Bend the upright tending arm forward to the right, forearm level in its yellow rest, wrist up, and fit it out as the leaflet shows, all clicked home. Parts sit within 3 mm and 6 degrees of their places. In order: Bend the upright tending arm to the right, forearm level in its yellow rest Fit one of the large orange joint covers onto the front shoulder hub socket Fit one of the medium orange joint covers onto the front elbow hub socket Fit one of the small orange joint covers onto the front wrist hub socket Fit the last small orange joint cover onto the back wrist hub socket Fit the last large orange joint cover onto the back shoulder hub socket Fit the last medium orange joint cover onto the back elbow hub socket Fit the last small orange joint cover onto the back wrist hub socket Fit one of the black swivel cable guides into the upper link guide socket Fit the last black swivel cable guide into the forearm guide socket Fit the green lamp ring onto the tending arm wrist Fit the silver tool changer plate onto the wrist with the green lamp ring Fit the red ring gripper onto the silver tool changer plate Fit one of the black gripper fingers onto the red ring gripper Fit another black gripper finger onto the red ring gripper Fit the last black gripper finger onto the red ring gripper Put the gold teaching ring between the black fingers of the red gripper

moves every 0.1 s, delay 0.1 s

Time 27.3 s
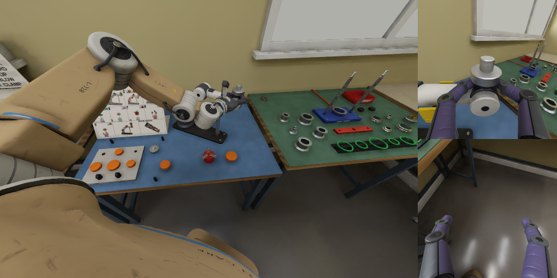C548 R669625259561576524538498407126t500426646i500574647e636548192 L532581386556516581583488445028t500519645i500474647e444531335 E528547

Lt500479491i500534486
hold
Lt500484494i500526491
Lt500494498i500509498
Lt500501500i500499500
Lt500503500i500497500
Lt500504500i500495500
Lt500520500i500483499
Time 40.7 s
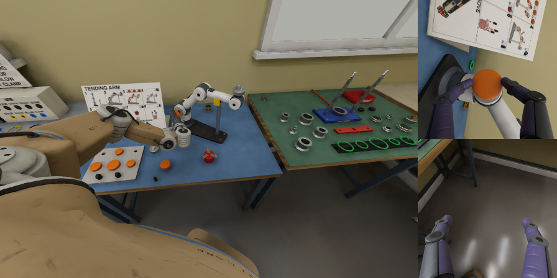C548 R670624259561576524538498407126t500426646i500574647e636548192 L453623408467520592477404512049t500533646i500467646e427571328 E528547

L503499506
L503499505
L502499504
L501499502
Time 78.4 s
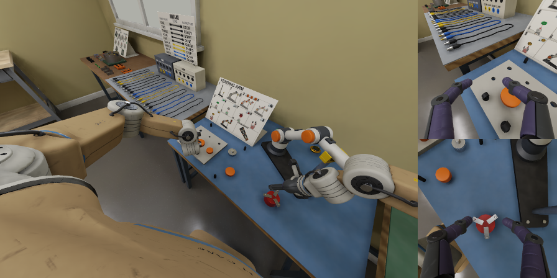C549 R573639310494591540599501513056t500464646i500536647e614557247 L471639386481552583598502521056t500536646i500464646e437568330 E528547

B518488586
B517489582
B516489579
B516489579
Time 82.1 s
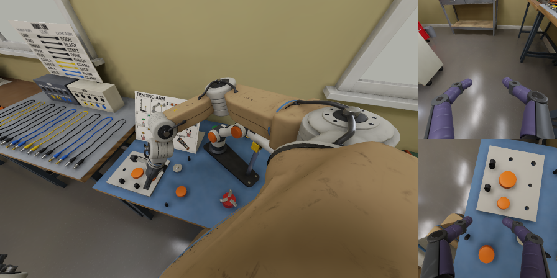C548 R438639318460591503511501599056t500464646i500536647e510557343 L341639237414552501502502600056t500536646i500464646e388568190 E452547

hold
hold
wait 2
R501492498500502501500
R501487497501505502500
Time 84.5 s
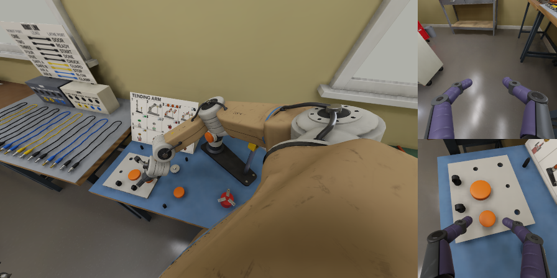C548 R428653330450582529550500587056t500464646i500536647e507570337 L341640235414552500501502600056t500536646i500464646e388568189 E451547

hold
R499507500
R497515502
R497518502
R498516502
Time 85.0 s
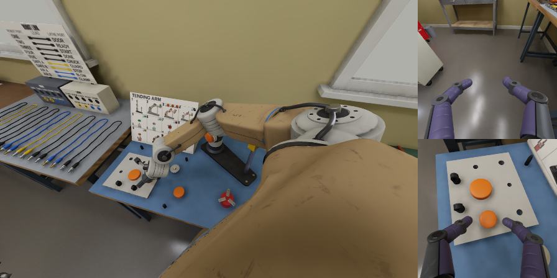C548 R427658331450582529550500587056t500464646i500536647e506572335 L341640235414552500501502600056t500536646i500464646e388568189 E451547

R499513501
R499508501
R500504500
hold
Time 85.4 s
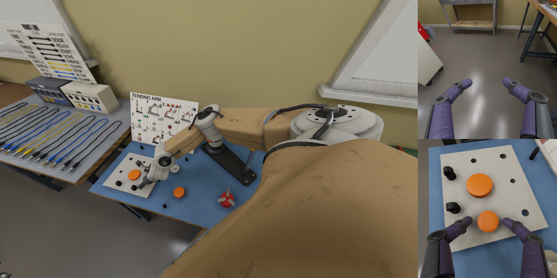C548 R426663331450582529550500587056t500464646i500536647e505574332 L341640235414552500501502600056t500536646i500464646e388568189 E451547

hold
hold
R502498501t500505500i500495500
R502497501499499499500
Ri500495500
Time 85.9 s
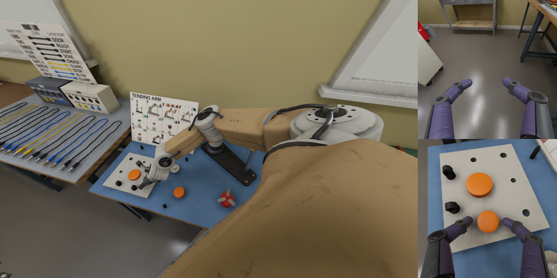C548 R426663331450582528549500587049t500467646i500533647e505574333 L341640235414552500501502600056t500536646i500464646e388568189 E451547

R501498500500500500500t500505500i500495500
Ri500495500
Rt500504500i500495500
Rt500504500i500495500
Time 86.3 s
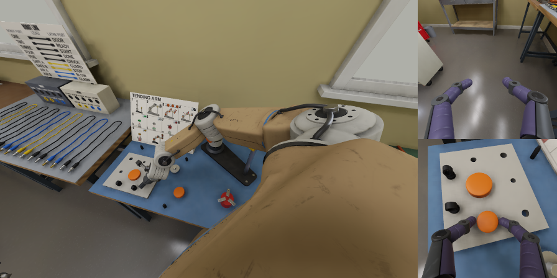C548 R426663331450582528549500587039t500472646i500528647e505574333 L341640235414552500501502600056t500536646i500464646e388568189 E451547

Rt500504500i500495500
Rt500504500i500498500
Rt500507498i500487496
R502494500t500516494i500474490
R501490500t500523490i500464483
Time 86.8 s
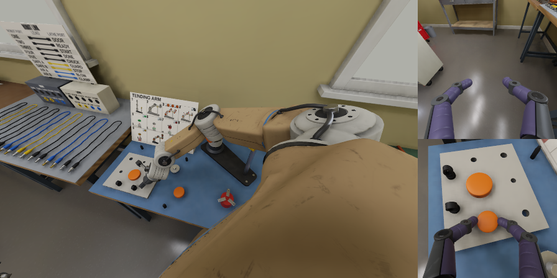C548 R426663331450582528549500587033t500475646i500525646e505574333 L341640235414552500501502600056t500536646i500464646e388568189 E451547

R501487501t500523491i500466485
R500486502t500523491i500465485
R499485507500501501500
R499484512
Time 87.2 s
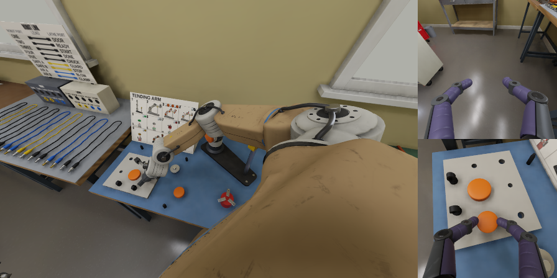C548 R426657333450582528550500587032t500476645i500524646e506571335 L341640235414552500501502600056t500536646i500464646e388568189 E451547

R499480518500501501500
R499478523499502502500
R502473531498503503500
R507470537497504503500
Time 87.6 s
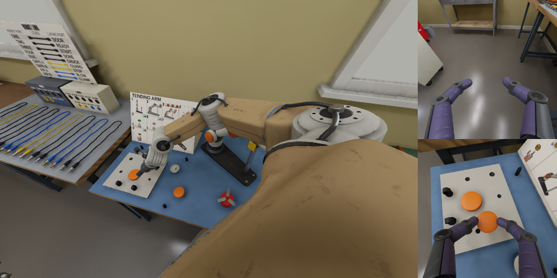C548 R425648343449581529552503585032t500476645i500524646e509565340 L341640235414552500501502600056t500536646i500464646e388568189 E451547

R514468540496505504500
R521468539496506506500
R529470535495506506500
R534472531493506506500
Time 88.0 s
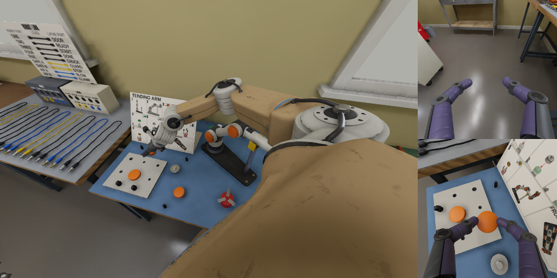C548 R433635359445579528558512580032t500476645i500524646e523558350 L341639235414552500501502600056t500536646i500464646e388568189 E451547

R538475528492506506500
R542476526491506507500
R545478523490506507500
R547480521489506506500
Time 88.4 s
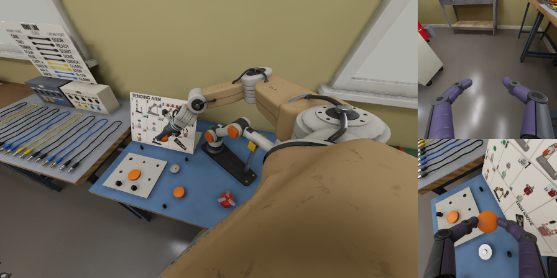C548 R450625370440576523563528572032t500476645i500524646e546553354 L341639235414552500501502600056t500536646i500464646e388568189 E451547

R549482519488506506500
R549483518488506506500
R550485517488505506500
R551485516487505506500
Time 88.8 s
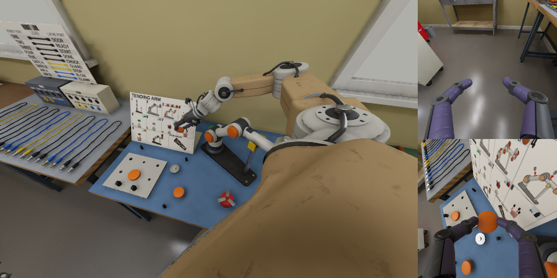C548 R471618379435574516566545560032t500476645i500524646e568548352 L341639235414552500501502600056t500536646i500464646e388568189 E451547

R551486515487505506500
R550487515487505506500
R550488513486505505500
R552488511485505505500
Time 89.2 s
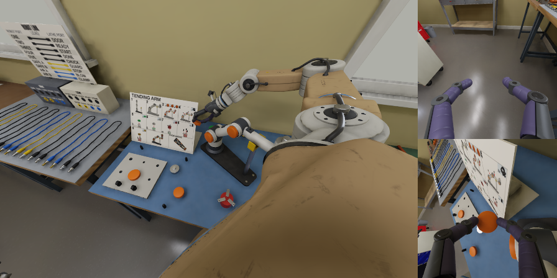C548 R493613385429570507566561544032t500476645i500524646e583545345 L341639235414552500501502600056t500536646i500464646e388568189 E451547

R553488508485505505500
R552489505485505505500
R554490501484506505500
R552492496483505505500
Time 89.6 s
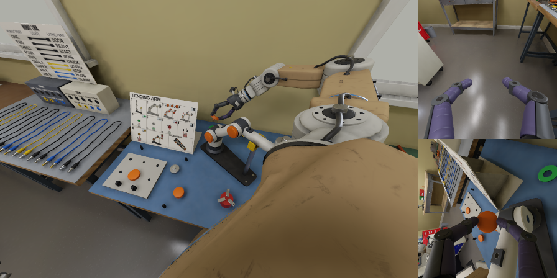C548 R516608388424565498563574523032t500476645i500524646e592542339 L341639235414552500501502600056t500536646i500464646e387568189 E451547

R552493491483505505500
R552494487482505505500
R550496481482505504500
R548498476483505503500
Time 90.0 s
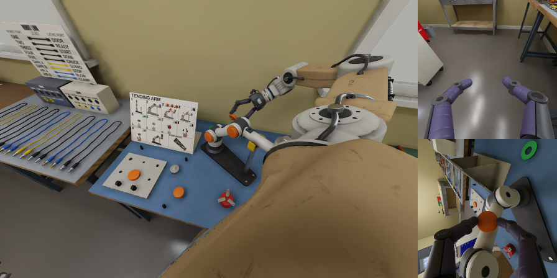C548 R538606383419558488558581498032t500476645i500524646e597539334 L341639235414552500501502600056t500536646i500464646e387568189 E451547

R546499470483504503500e507499493
R544499466483504503500e507499493
R540500463484504502500e509496490
R536500459485503502500e510495489
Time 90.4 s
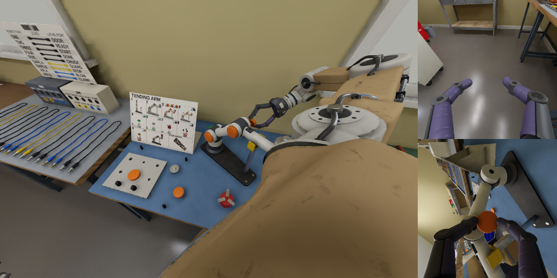C548 R557606369416550481554580474032t500476645i500524646e602538329 L340639235414552500501502600056t500536646i500464646e387568189 E451547

R533500456486503502500
R531498455487503501500
R530495453488503501500
R528493453489503502500
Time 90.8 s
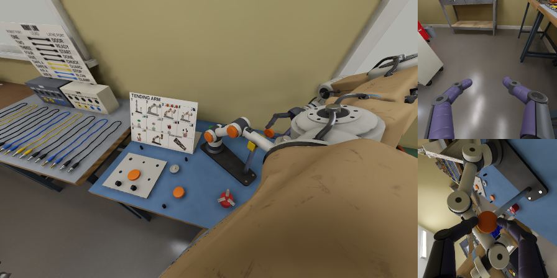C548 R571605351413544478550575456032t500476645i500524646e608534320 L340639235414552500501502600056t500536646i500464646e387568189 E451547

R523491459492502502500
R518489467494502501500
R510492480496501500500
hold
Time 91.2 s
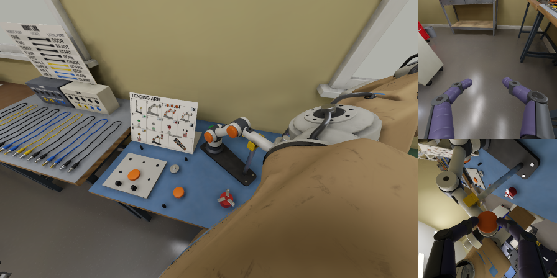C548 R578601338412541477546571447032t500476645i500524646e610529314 L340639236414552500501502600056t500536646i500464646e387568190 E451547

R500499498
hold
hold
hold
hold
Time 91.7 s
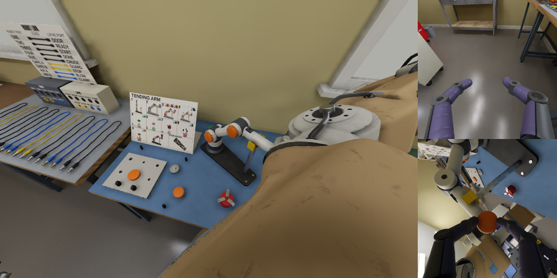C548 R578601338412541477547571447032t500476645i500524646e610529314 L340639236414552500501502600056t500536646i500464646e387568190 E451547

R499499498
hold
hold
hold
R496498495
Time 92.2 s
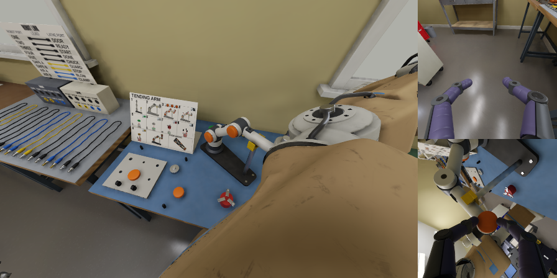C548 R578601338412541477547571447032t500476645i500524646e610529314 L340639236414552500501502600056t500536646i500464646e387568190 E451547

R492498491
R492498491
R494498494500500501500
R495498495
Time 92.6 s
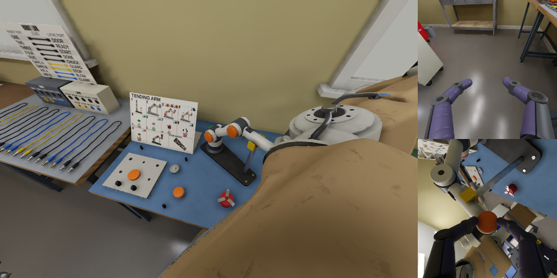C548 R575601335411540477546571447032t500476645i500524646e612528311 L340639236414552500501502600056t500536646i500464646e387568190 E451547

R496498495
hold
hold
R500499498
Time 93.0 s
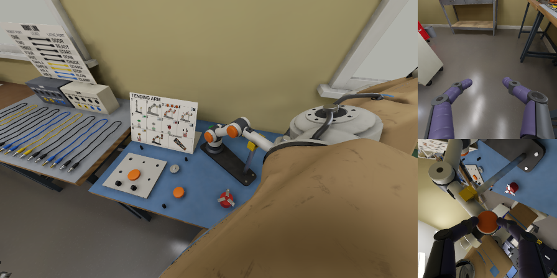C548 R574601334411540477546571447032t500476645i500524646e612528309 L340639236414552500501502600056t500536646i500464646e387568190 E451547

hold
R499498498
R497498496
R494499493
hold
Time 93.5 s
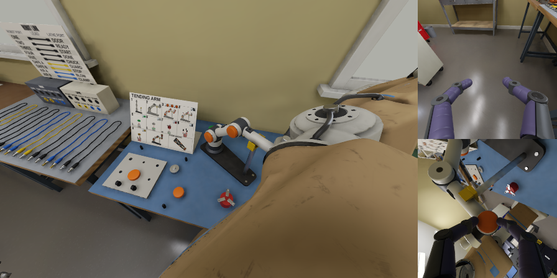C548 R573601333411540476546571447032t500476645i500524646e613528307 L340639236414552500501502600056t500536646i500464646e387568189 E451547

hold
R500498499
hold
hold
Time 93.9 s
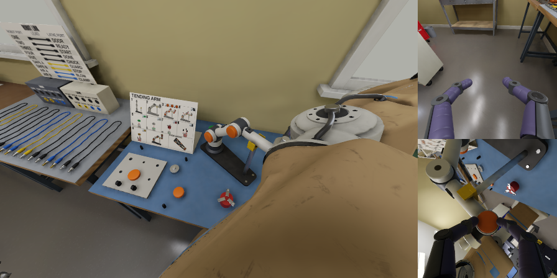C548 R572601332411540476546571447032t500476645i500524646e613528307 L340639236414552500501502600056t500536646i500464646e387568190 E451547

R499498498
R498498497
hold
hold
hold
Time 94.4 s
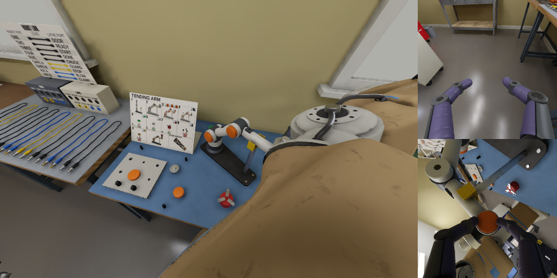C548 R572601332411540476546571447032t500476645i500524646e613528306 L340639236414552500501502600056t500536646i500464646e387568190 E451547

R499498497
R498498496
hold
R499498498
hold
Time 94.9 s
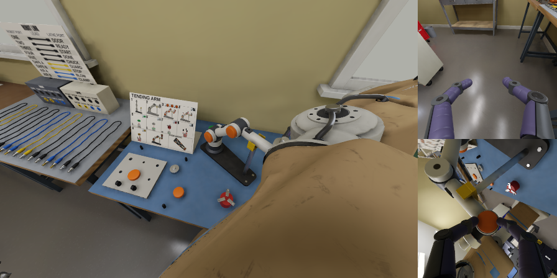C548 R571601332411540476546571447032t500476645i500524646e613528306 L340639236414552500501502600056t500536646i500464646e387568189 E451547

hold
R500498499
R501498499
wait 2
R501498500
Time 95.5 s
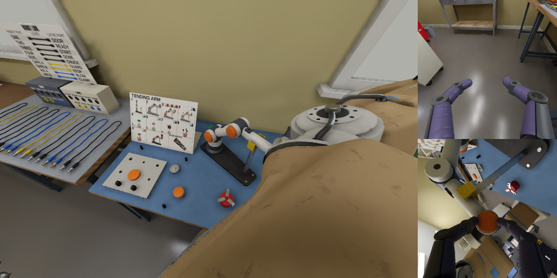C548 R571601332411540476546571447032t500476645i500524646e614528306 L340639236414552500501502600056t500536646i500464646e387568190 E451547

R501498500500499500500
R501498499
hold
hold
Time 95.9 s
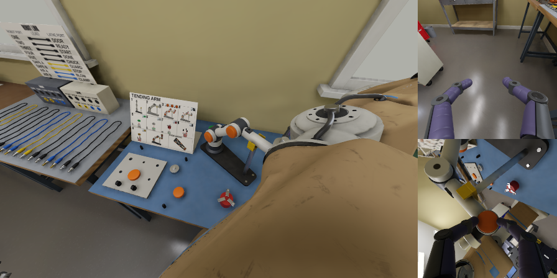C548 R572601332412540476547571447032t500476645i500524646e613528307 L340639236414552500501502600056t500536646i500464646e387568190 E451547

hold
R500499498
hold
hold
R501498500
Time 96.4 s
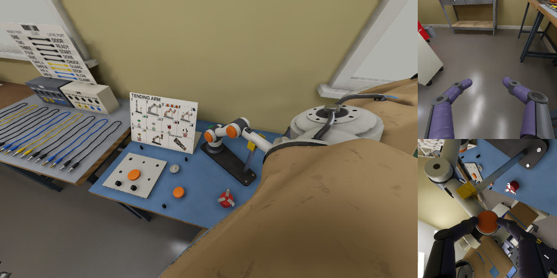C548 R572601332412540476547571447032t500476645i500524646e613528307 L340639236414552500501502600056t500536646i500464646e387568190 E451547

R502498501500499500500
hold
R501499499
R500499497
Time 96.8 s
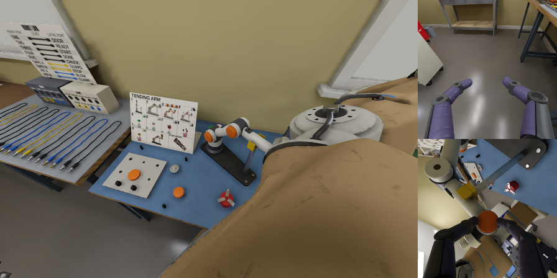C548 R572601332412540475547571448032t500476645i500524646e613528308 L340639236414552500501502600056t500536646i500464646e387568190 E451547

R499498497
hold
hold
R501499500500499500500
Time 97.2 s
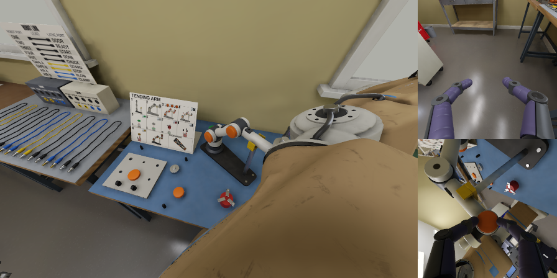C548 R572601332412540475547571448032t500476645i500524646e613528308 L340639236414552500501502600056t500536646i500464646e387568190 E451547

R503499501
R502498501500499500500
hold
R499499497
